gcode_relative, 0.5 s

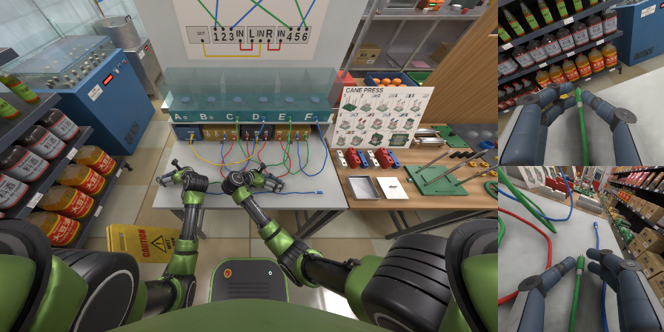R 472 -143 838, -4 -94 -33, -92 -10 39, 16, tips 0 -17 146, 12 16 147, -12 17 147. L 499 393 847, 11 93 -34, 89 -24 -38, 7, tips 0 8 145, 12 -20 147, -12 -13 146. Base. Head 0 55. Camera 103 0 1503, 57 0 -82, 0 -100 0

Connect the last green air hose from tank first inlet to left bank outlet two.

T1 G91 G1 X-0.2 Y0.2 Z-2.5 A0.0 B0.0 C0.0 S20.5
T1 M100 (thumb) 0.0 3.4 -0.7
T1 M100 (index) 0.0 1.4 0.0
T1 M100 (middle) 0.0 -9.3 -2.9
T2 G91 G1 X0.0 Y0.0 Z0.0 A0.0 B0.0 C0.0 S0.0
